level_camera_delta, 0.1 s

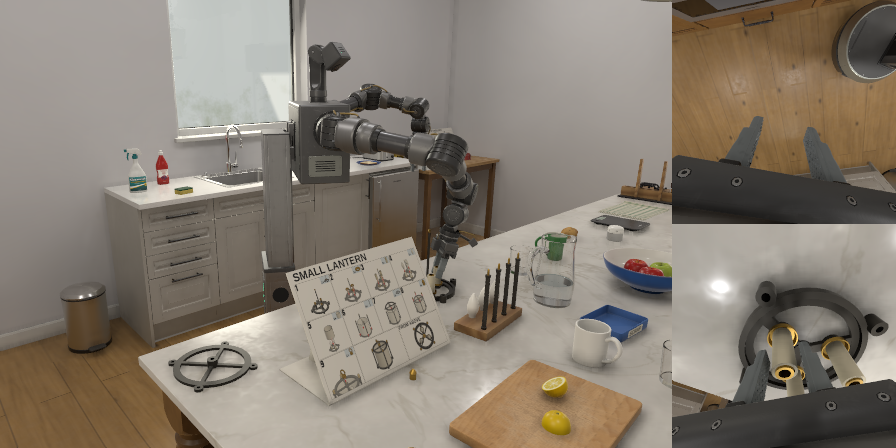R 339 629 1626, -25 97 -2, 10 0 -100, 36. L 390 412 2426, 0 100 0, -95 0 -31, 50. Base. Camera 683, 0 27 96, 100 0 0

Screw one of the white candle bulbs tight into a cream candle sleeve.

R500470500 L500500500 B500500500
